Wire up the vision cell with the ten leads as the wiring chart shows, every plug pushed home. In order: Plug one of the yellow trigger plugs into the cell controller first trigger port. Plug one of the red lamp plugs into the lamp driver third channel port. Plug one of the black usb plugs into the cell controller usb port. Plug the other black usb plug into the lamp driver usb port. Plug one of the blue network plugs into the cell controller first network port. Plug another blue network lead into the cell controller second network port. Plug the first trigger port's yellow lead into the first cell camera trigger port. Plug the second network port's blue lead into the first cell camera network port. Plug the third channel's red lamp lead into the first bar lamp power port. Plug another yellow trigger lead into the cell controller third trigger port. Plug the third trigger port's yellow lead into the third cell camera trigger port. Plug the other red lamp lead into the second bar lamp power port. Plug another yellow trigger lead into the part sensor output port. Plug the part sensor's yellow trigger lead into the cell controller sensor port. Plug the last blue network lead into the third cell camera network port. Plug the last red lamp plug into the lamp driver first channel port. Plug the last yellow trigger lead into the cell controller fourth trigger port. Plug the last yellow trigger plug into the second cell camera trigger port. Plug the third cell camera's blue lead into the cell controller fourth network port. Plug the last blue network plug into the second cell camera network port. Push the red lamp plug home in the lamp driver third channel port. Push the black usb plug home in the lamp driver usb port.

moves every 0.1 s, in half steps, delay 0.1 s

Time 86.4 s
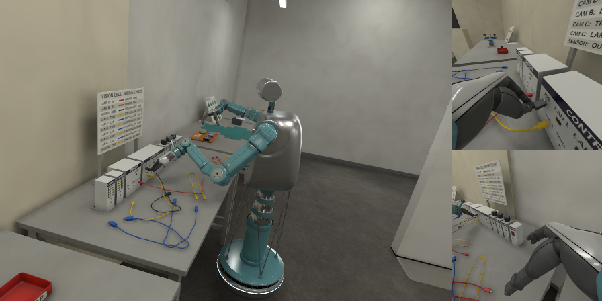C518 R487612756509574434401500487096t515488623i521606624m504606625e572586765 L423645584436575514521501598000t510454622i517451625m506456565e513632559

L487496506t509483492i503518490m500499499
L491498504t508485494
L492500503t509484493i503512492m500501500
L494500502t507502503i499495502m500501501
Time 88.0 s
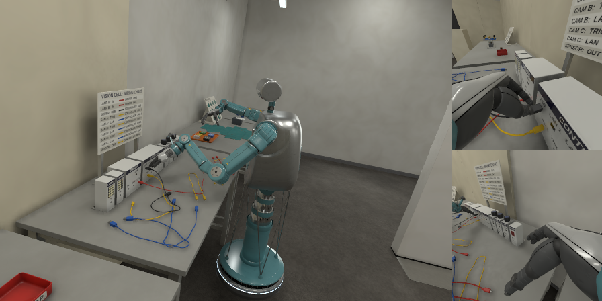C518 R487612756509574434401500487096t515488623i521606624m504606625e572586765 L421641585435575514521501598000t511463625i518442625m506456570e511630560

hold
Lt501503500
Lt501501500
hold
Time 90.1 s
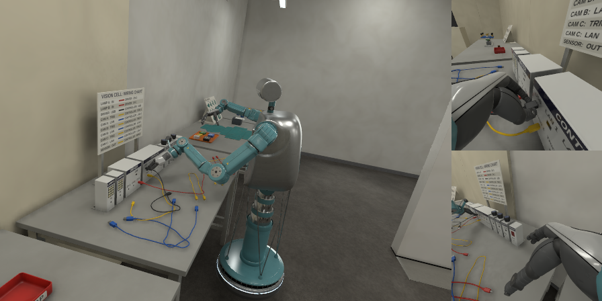C518 R487612756509574434401500487096t515488623i521606624m504606625e572586765 L418646585435574515522500598006t516468623i516438625m506456573e512631561

Lt502476491i504524490
Lt504470486i506530485m500500497
Lt504470485i506530484m500500497
Lt503469485i505532483m500500497
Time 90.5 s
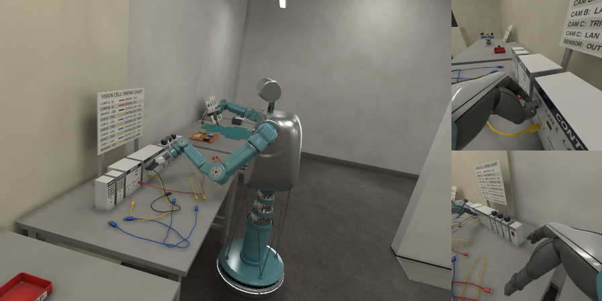C518 R487612756509574434401500487096t515488623i521606624m504606625e572586765 L418646585435574515522500598003t516465623i517440625m506456570e512631561

Lm500500497
Lt504470486m500500497
hold
Lm500500497
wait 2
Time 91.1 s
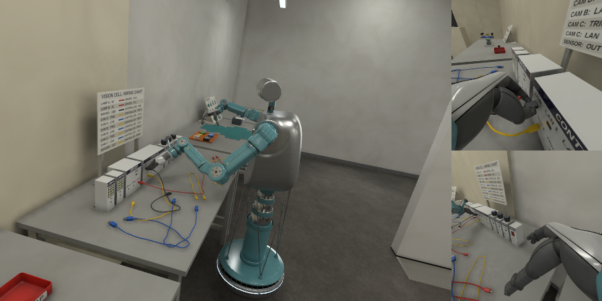C518 R487612756509574434401500487096t515488623i521606624m504606625e572586765 L418646585435574515522500598003t516465623i516440625m506456565e512631561

L497500502m500499498
L492498505
L490498507
L488500508
L488500508
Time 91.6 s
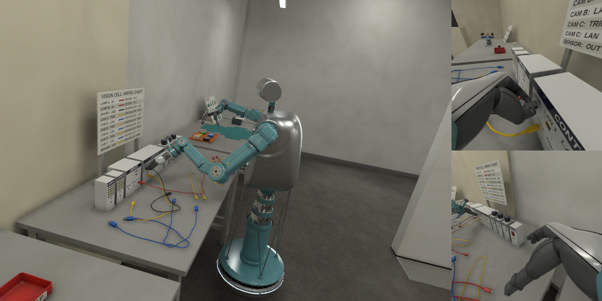C518 R488612755509574434401500487096t515488623i521606624m504606625e572586765 L417646585435574514522500598003t514465623i516440625m506455563e511630562

hold
hold
L488502508
hold
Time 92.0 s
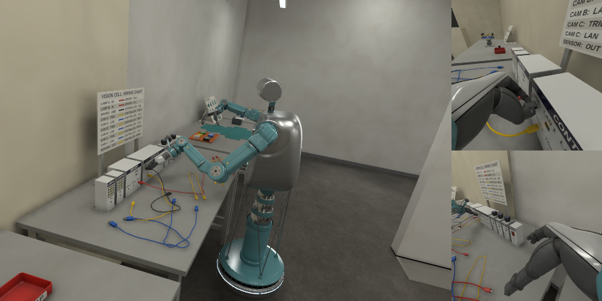C518 R488611755509574434401500487096t515488623i521606624m504606625e572586765 L417645585435574514521500598003t514465623i516440625m507455563e511630563

L487500509
hold
L487502509
hold
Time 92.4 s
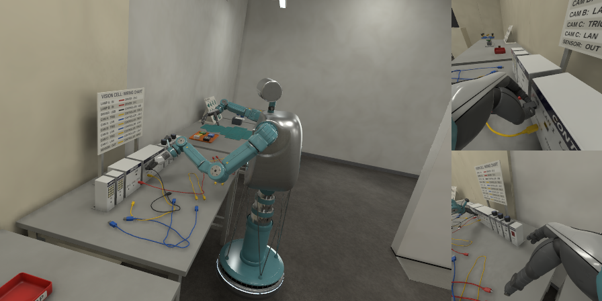C518 R488611755509574434401500487096t515488623i521606624m504606625e572586765 L417645586435575514521500598003t512465623i516440625m507455563e510630563

Lt509470486
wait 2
L493500504t506470486
L498500501t505477490i505525489e501498490
L498500501t501492497i501509497
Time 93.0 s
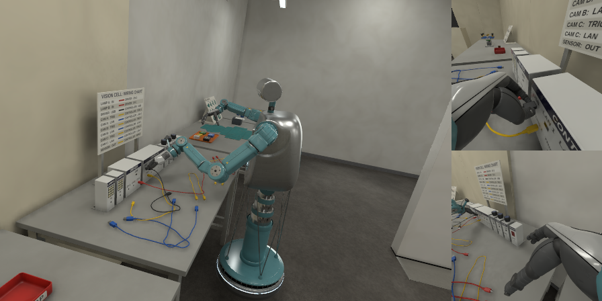C518 R488612755509574434401500487096t515488623i521606624m504606625e572586765 L417645586435574514521500598003t513465623i516440625m507455563e510630563

Lt500501500i500499500
Lt500501500i500499500
Lt500502500i500499500
Lt500502500i500499500
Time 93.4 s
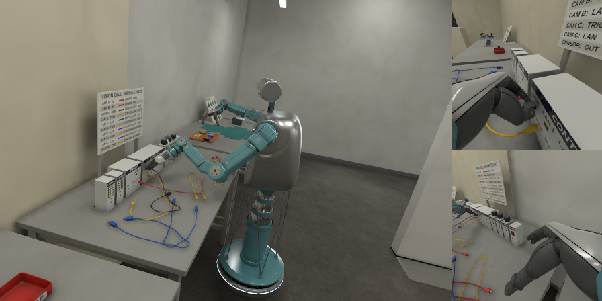C518 R487612756509574434401500487096t515488623i521606624m504606625e572586765 L417645586434574515522500598006t512467623i515437625m507455562e510630562

L500502500t501507500i500495500m500500502
Lt502507501i500494500
Lm500501507
Li500499500m500500506
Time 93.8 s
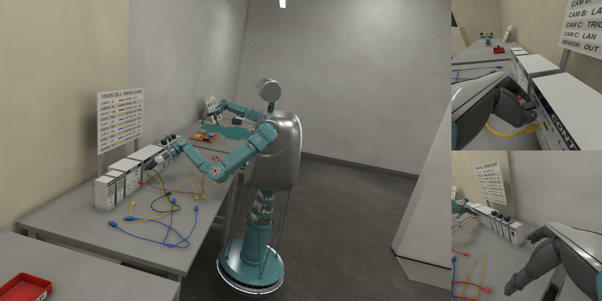C518 R487612756509574434401500487096t515488623i521606624m504606625e572586765 L417645586434574515522500598015t514473623i515432625m506455564e510630562

L502498499t501501501m500500506
L506492498
L512484497m500500502
L521474491500504500500m500500502
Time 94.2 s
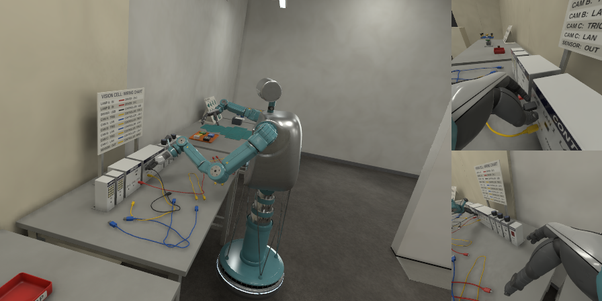C518 R487612756509574434401500487096t515488623i521606624m504606625e572586765 L417645586435574515522500598016t515475624i515432625m507455570e511630561

L524470486499508498500
L524474482499520498500m500500502
L520482480499530498500
L518488476499534498500
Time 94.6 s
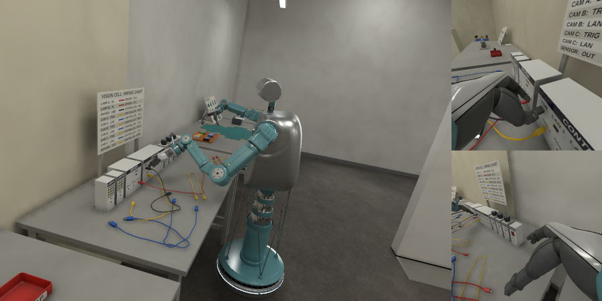C518 R487612756509574434401500487096t515488623i521606624m504606625e572586765 L423639583437575521532500595016t515474625i515432625m507456573e513630555

L517490475501536497500m500501501e530488425
L517494472501536497500e532482421
L516496470499536498500
L515500471499536498500
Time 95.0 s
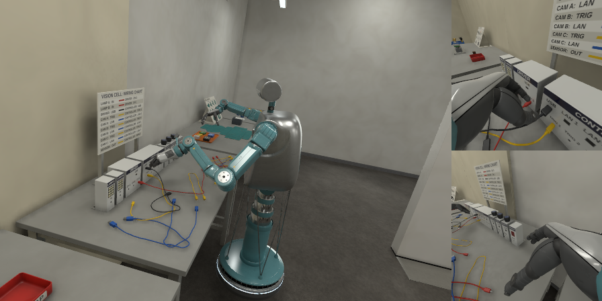C518 R487612756509574434401500487096t515488623i521606624m504606625e572586765 L427637578446576536556500583016t515474625i515432625m507457574e519628540

L513500472500538500500
L513502472500538500500
L512506471499536498500
L512508471499536498500
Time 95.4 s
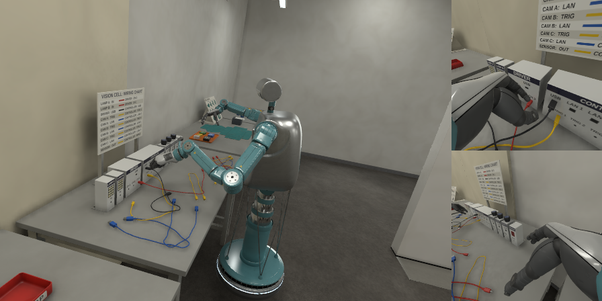C518 R487612756509574434401500487096t515488623i521606624m504606625e572586765 L430638572458576549576500565016t515474625i515432625m507457574e527622526

L510508472499536498500
L510508472499536498500
L510508472499536498500
L510510472499536498500
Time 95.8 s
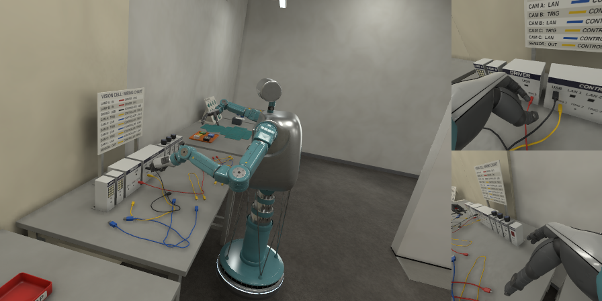C518 R487612756509574434401500487096t515488623i521606624m504606625e572586765 L433639567473577557591500542016t515474625i515432625m507457574e532613516

L510510472499536498500
L510512472500536500500
L510512472500536500500
L511512473497536499500
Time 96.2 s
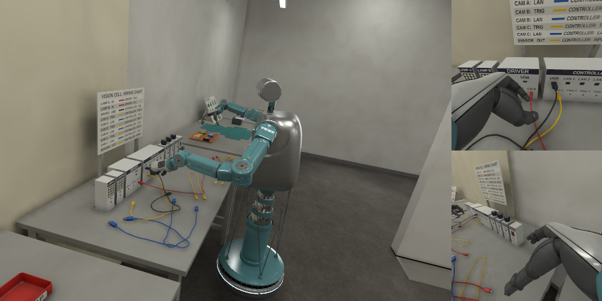C518 R487612756509574434401500487096t515488623i521606624m504606625e572586765 L436642561489578562598500517016t515474625i515432625m507457574e533605511

L510514475497538499500
L511516476498538501500
L512518478498538501500
L511520481497536499500
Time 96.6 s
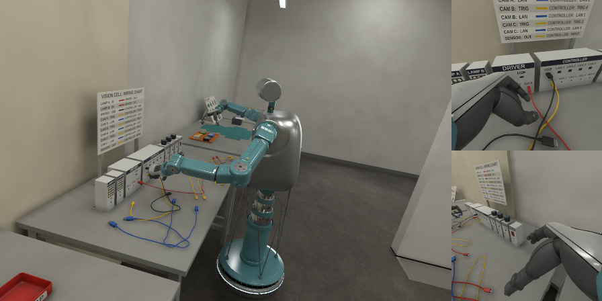C518 R487612756509574434401500487096t515488623i521606624m504606625e572586765 L438645555506579561600500491016t515474625i515432625m507457574e531606512

L511522481497536499500
L512526485498538501500
L512528490498536501500
L508524495498532501500
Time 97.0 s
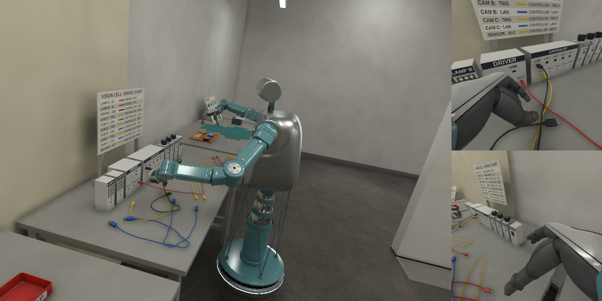C518 R487612756509574434401500487096t515488623i521606624m504606625e572586765 L442650551521579557593501464016t515474625i515432625m507457574e525610518

L506522498497526499500
L506522506499514498500
L507524507
L506516506
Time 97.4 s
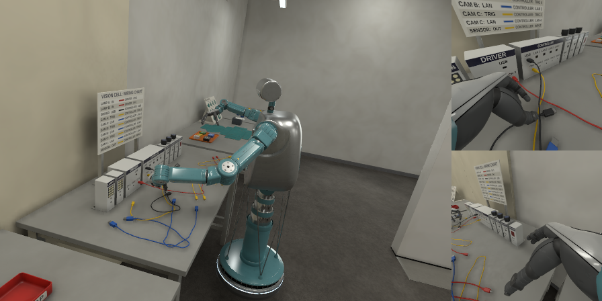C518 R487612756509574434401500487096t515488623i521606624m504606625e572586765 L443655552530580553587500451016t515474625i515432625m507457574e518611523

L501506502498500501500
hold
hold
hold
L504492509500502500500
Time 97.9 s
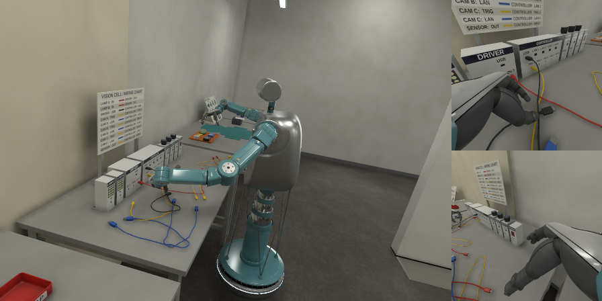C518 R487612756509574434401500487096t515488623i521606624m504606625e572586765 L444656552530580552587500450016t515474625i515432625m507457574e519612523

L510488522500506500500
L515488531500508500500
L519494536502508499500
L520506535502506499500e513504491
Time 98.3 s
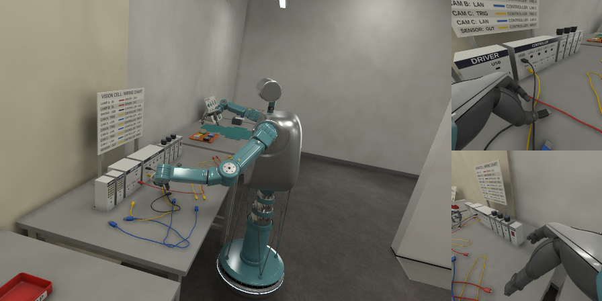C518 R487612756509574434401500487096t515488623i521606624m504606625e572586765 L446654556531580551585500447016t515474625i515432625m507457574e520612522

L517520530
L510536515
L503544505
L500542500
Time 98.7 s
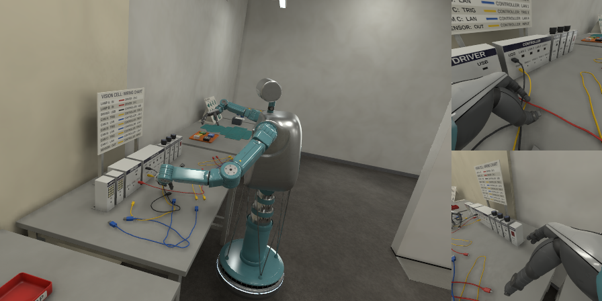C518 R487612756509574434401500487096t515488623i521606624m504606625e572586765 L449657561533580550584500445016t515474625i515432625m507457574e523614522

L499534498
L499524498
L500516500
L500508500
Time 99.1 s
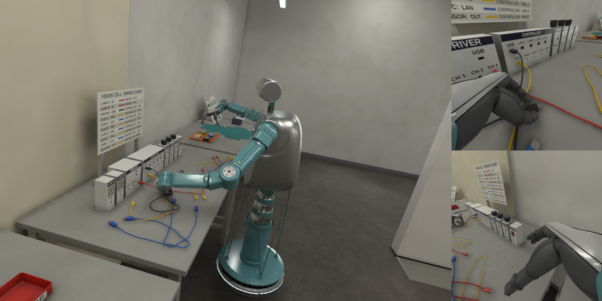C518 R487612756509574434401500487096t515488623i521606624m504606625e572586765 L449666562533580551584500445016t515474625i515432625m507457574e522617525

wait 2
Lt499497500i500502500
Lt499494500i500504500
hold
Li500504500
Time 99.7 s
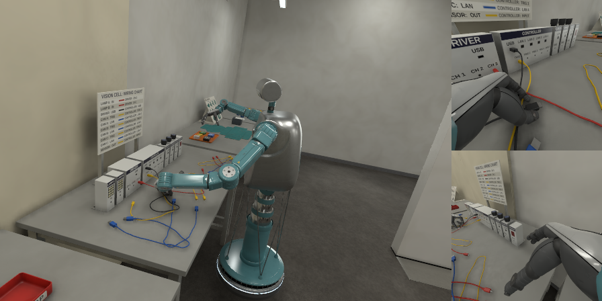C518 R487612756509574434401500487096t515488623i521606624m504606625e572586765 L449666561533580551584500445014t516473625i515433625m507457574e522617525

L500504500t499496499
Lt499489497i501510498m500500498
Lt500481493i502517494m500500497
Lt502472488i505527488m500500497
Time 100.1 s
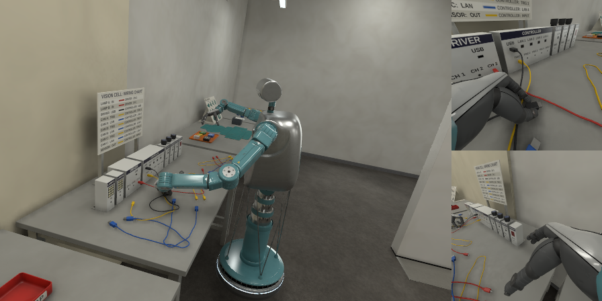C518 R487612756509574434401500487096t515488623i521606624m504606625e572586765 L449666561533580551584500445006t516468624i516438625m507457574e522617525

Lt503467484i506531484m500500497
L500502500t503468485m500500497
Lm500500497
L500498500i506531484m500500497
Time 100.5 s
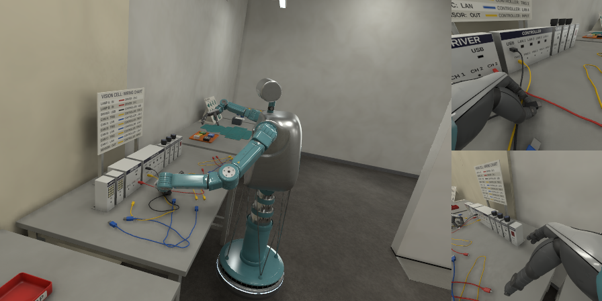C518 R487612756509574434401500487096t515488623i521606624m504606625e572586765 L449666561533580551584500445002t516465623i516439625m507456570e522617525

L500490500t503468485i506532484m500500497
L500478500t503470487i505530486m500500497
L500468500t502477491i504523491m500500497
L500462500t501484494i503517494m500500497
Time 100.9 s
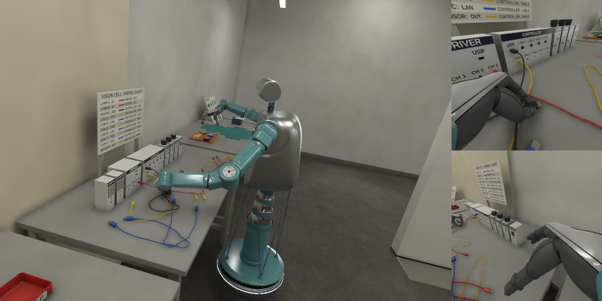C518 R487612756509574434401500487096t515488623i521606624m504606625e572586765 L449664562533580551584500445002t516464623i516439625m507456566e522616524

L500458500t501485495i502516494
L500462500m500499498
L500472500
L500486500
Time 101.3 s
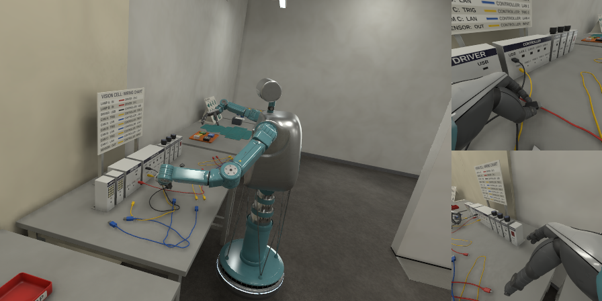C518 R487612756509574434401500487096t515488623i521606624m504606625e572586765 L449656561533580550584500445003t516465624i517439625m507456563e523613522

L500494500
hold
hold
hold
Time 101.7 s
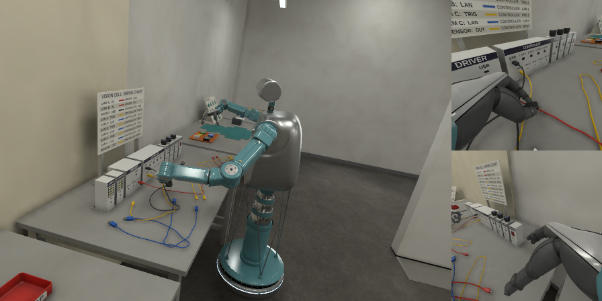C518 R487612756509574434401500487096t515488623i521606624m504606625e572586765 L449654562533580551584500445004t516465624i517439625m507455562e523613521

hold
hold
hold
hold
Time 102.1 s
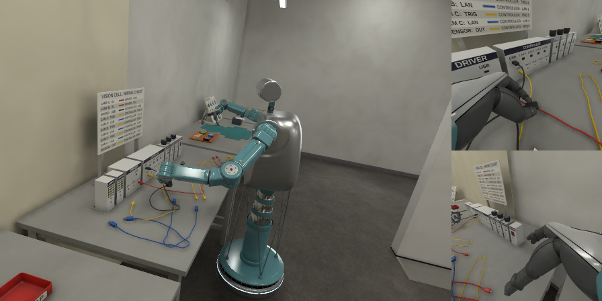C518 R487612756509574434401500487096t515488623i521606624m504606625e572586765 L449654562533580551584500445004t516465624i517439625m507455562e523613521

hold
L503498505500494500500
L507494510500486500500
L512488514500480500500
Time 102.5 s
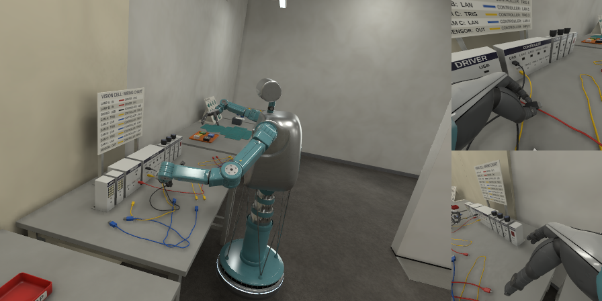C518 R487612756509574434401500487096t515488623i521606624m504606625e572586765 L449654562532580551585500447004t516465624i517439625m507455562e524613520

L517486518500474500500
L520484523500468500500e549472458
L519482526500466500500t502480493i502520493e546458458
L520480527500464500500t502477491i503523491
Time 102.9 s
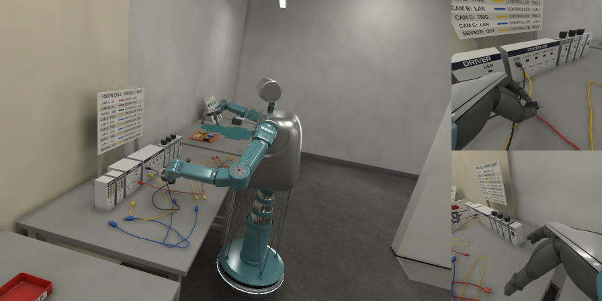C518 R487612756509574434401500487096t515488623i521606624m504606625e572586765 L451652565524580555592500460004t516465624i517439625m507455562e533609513

L519478528502464499500t503473489i504526489
L516476528502464499500t503471487i503529486
L514474524502464499500t506468485i499531484
L507468522502464499500t508466483i505533482
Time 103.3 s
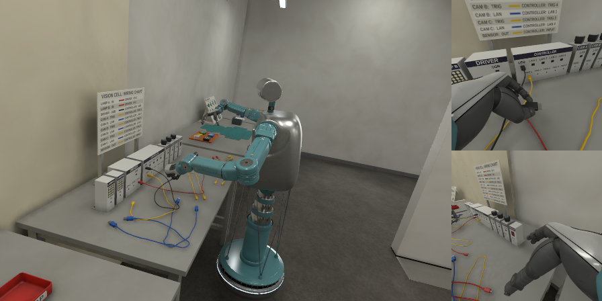C518 R487612756509574434401500487096t515488623i521606624m504606625e572586765 L455647572507580559599499489003t512465624i517440625m507455562e539598506

L498466516503464501500
L486468504503462501500
L477474494502462499500
L472478487502462499500
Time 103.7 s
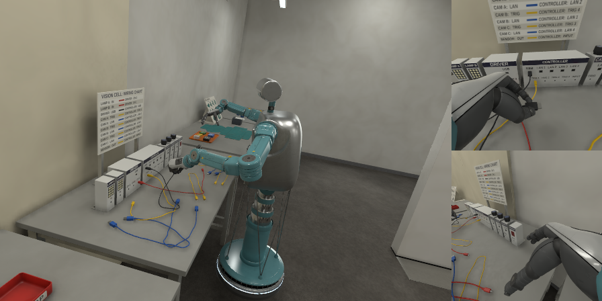C518 R487612756509574434401500487096t515488623i521606624m504606625e572586765 L454640575491579560599499515002t513464624i517440625m507455562e540595505

L471484485500462500500t508469486i505531485
L470490484500464500500t507476490i503524489m500499499
L470490484500464500500t506483494i502517493
L470494484500464500500t504484495i503516495
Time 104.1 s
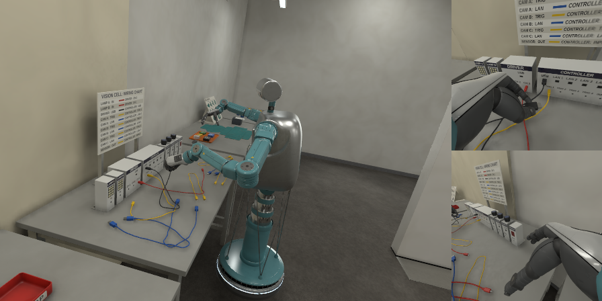C518 R487612756509574434401500487096t515488623i521606624m504606625e572586765 L448636572476579556591499541003t514465624i515440625m507455562e539604508

L470498484500464500500t501482494i503518494m500500501
L468500485500462500500t500483494i502517494
L468500485500462500500t500484494i502516494
L469502482500464500500t501480492i504520492
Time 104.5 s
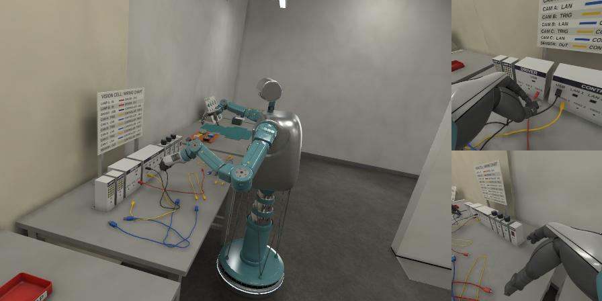C518 R487612756509574434401500487096t515488623i521606624m504606625e572586765 L441636568462579548577498564004t516465624i515439626m507455562e534614515

L469504482500464500500t500482493i503519493
L468504485500464500500t500484494i503516494
L468506488500464500500t500482493i502518493e461520542
L468508488500464500500t500483494i503516494e460516545
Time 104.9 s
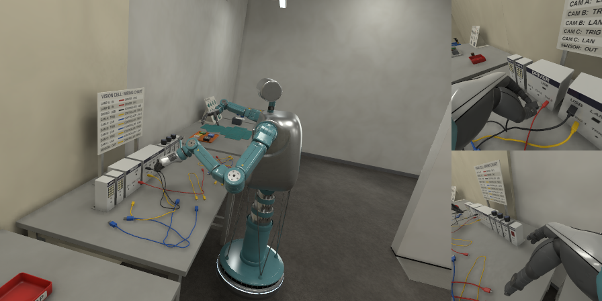C518 R487612756509574434401500487096t515488623i521606624m504606625e572586765 L434636564450579537557498582004t515465624i515439625m507455562e527620524

L468510488500462500500e461516550
L468512492500462500500e461514554
L468514495500464500500
L470516498500468500500
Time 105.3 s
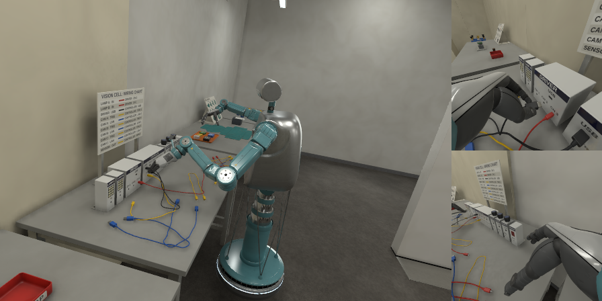C518 R487612756509574434401500487096t515488623i521606624m504606625e572586765 L426638561442579522532497595004t515465624i516439625m507455562e519623534

L473516499500470500500
L475516502498476501500
L477518505498484501500
L482518505
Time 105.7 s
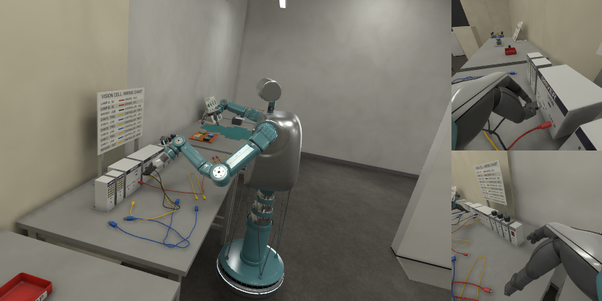C518 R487612756509574434401500487096t515488623i521606624m504606625e572586765 L420641560439579509511497599004t514465624i516439625m507455562e512625545

L485516503
L491510501
hold
Lt500484494
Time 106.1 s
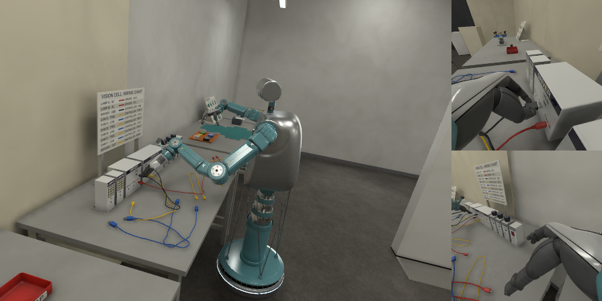C518 R487612756509574434401500487096t515488623i521606624m504606625e572586765 L417645561439579507508497600004t514465624i516439625m507455562e510625549

hold
hold
hold
hold
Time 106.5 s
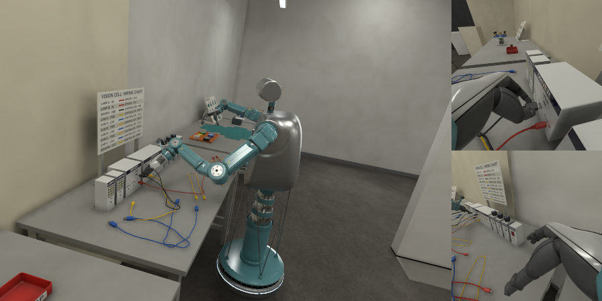C518 R487612756509574434401500487096t515488623i521606624m504606625e572586765 L417645561439579507508497600004t513465624i516439625m507455562e510625549

L496498501500498500500
L491498501500496500500
L489500502
L492502503
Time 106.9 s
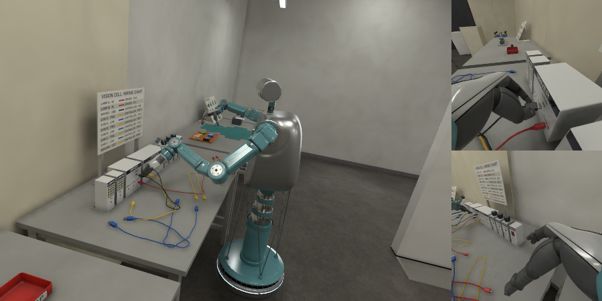C518 R487612756509574434401500487096t515488623i521606624m504606625e572586765 L416644561438579506507497600004t512465624i516439625m507455562e509624550

L494500502
L494500502
L494500502
L494498502
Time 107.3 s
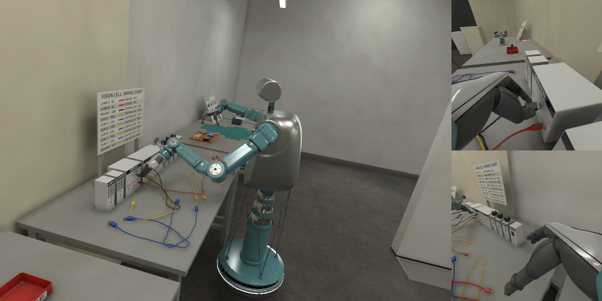C518 R487612756509574434401500487096t515488623i521606624m504606625e572586765 L415645561439579506506497600004t512465624i516439625m507455562e508624551

hold
Lt505481493i503520492
Lt506477491i504523490
Lt506474490i504527488
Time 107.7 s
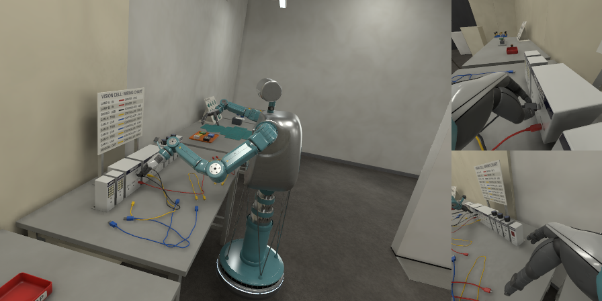C518 R487612756509574434401500487096t515488623i521606624m504606625e572586765 L414644561438579506506497600003t511465623i516439625m507455562e508624551

Lt507472488i503529486
L498502501t509475490i497525488
Lt508486495i500513494
L498500501t508490497i501507497
